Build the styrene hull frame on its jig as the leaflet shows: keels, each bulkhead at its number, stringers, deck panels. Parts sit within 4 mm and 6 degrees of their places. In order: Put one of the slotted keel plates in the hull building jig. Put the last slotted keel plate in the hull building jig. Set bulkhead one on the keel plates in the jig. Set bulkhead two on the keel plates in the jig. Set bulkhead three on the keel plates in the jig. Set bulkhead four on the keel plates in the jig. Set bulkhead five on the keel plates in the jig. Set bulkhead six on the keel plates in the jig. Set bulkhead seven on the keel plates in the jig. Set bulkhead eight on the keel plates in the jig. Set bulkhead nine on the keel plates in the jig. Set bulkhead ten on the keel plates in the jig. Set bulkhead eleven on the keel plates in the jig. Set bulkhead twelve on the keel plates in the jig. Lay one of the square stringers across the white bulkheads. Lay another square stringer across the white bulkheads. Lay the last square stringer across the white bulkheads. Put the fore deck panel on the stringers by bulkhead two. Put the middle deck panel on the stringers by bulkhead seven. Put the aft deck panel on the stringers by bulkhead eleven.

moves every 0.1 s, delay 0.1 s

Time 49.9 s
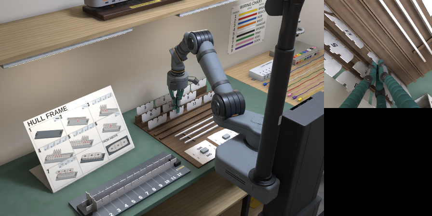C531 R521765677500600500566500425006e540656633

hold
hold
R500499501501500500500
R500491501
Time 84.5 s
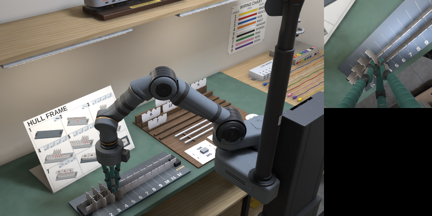C531 R457764538502600501575497566018e503654540

R500485500
R501480501
R503479503
R508484511
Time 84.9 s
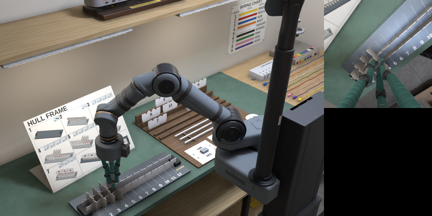C531 R458755539502600501575498566018e506650540

R518491524500502499500
R526496536500505500500
R531497542500508500500
R534498544500512500500
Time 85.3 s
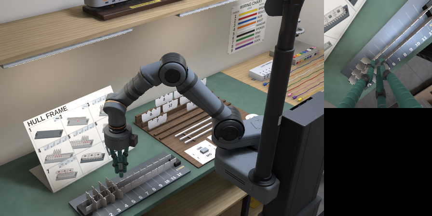C531 R468753553502600501580498561018e513642548

R534499545500514499500e519487522
R534499545500515499500
R535499544500516499500
R535499545501516499500
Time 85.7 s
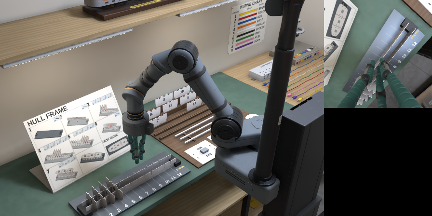C531 R484753574502600500592498538018e521637559

R534499546501515499500
R533499545500515500500
R533499545500515500500
R532499547501516499500
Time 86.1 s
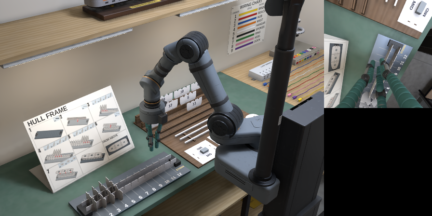C531 R499752594501600500599499516018e529633571

R531499548501516499500
R529499548500515500500
R528499549500515500500e512503527
R526499550501515499500e511504528
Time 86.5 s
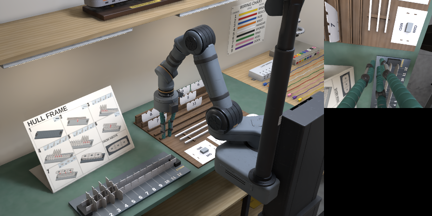C531 R511752615501600499600499493018e535633584

R524498549501515499500e510505531
R522498552501516500500e510506532
R521499553501516500500
R520499553501515500500
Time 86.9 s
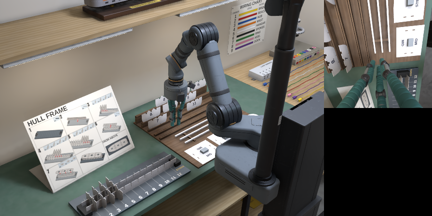C531 R520751635501600499596499472018e540636598

R517499553500515500500
R515499554500515500500
R514499555501515501500
R513499555501516501500
